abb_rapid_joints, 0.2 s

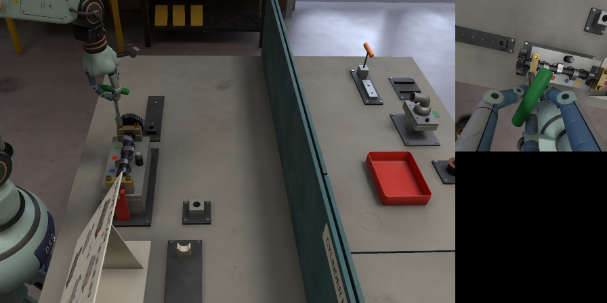R joints -50 -7 119 -12 58 164, 257 258 255, 13 2 -99, -32 -94 -6, 4, tips 0 -12 147, 9 6 147, -5 4 146. Torso joints 285. Base. Camera 497 -758 977, 6 73 -68, 100 -6 3
MoveAbsJ [-49.6,-6.6,118.7,-11.9,57.8,164.2], vmax, fine, tool0;
g_MoveTo 3.9;
Set_thumb [0.0,-12.0,146.8];
Set_index [9.5,5.8,146.5];
Set_middle [-5.3,4.1,146.4];
Set_torso [285.4];
Set_base [0.0,0.0,0.0];

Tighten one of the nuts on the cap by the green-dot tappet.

MoveAbsJ [-47.3,-7.8,119.2,-8.2,56.6,135.8], vmax, fine, tool0;
g_MoveTo 0.0;
Set_thumb [1.0,1.6,139.6];
Set_index [-0.5,-6.2,138.5];
Set_middle [-1.3,-0.6,143.5];
Set_base [0.0,0.1,0.0];
